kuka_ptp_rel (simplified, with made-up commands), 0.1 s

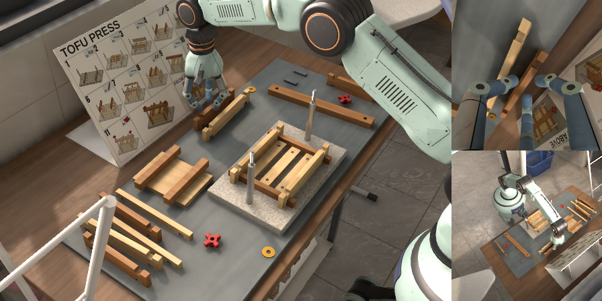R joints 4 46 55 0 74 -5, 608 -48 64, -9 0 -100, 100 2 -9, 30, tips 0 -24 146, 20 11 146, -20 12 146. Torso joints 181. Base. Camera -28 767 848, 43 -60 -68, -81 -59 1

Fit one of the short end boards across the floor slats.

PTP_REL {A1 -0.03, A2 0.25, A3 0.20, A4 0.00, A5 -0.46, A6 0.03}
GRIP(30.2)
